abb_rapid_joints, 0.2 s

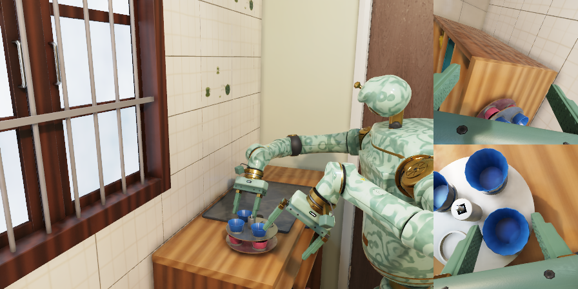R joints 91 26 -82 93 -120 76 -22, 564 -7 89, 20 46 -86, 91 -41 0, 63. L joints 57 83 -35 141 98 -93 166, 441 313 164, 56 -8 -82, 82 -12 57, 110. Torso joints 261. Base. Camera 505 1149 609, 13 -96 -23, -99 -13 -1
T_ROB_R: MoveAbsJ [90.7,26.0,-81.6,92.7,-119.9,75.6,-21.6], vmax, fine, tool0;
T_ROB_R: g_MoveTo 62.8;
T_ROB_L: MoveAbsJ [57.1,83.0,-35.2,141.3,97.8,-92.5,166.3], vmax, fine, tool0;
T_ROB_L: g_MoveTo 110.0;
Set_torso [261.4];
Set_base [0.0,0.0,0.0];

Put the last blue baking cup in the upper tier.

T_ROB_R: MoveAbsJ [91.2,26.4,-81.4,93.4,-120.1,76.1,-20.8], vmax, fine, tool0;
Set_base [0.1,0.1,0.0];
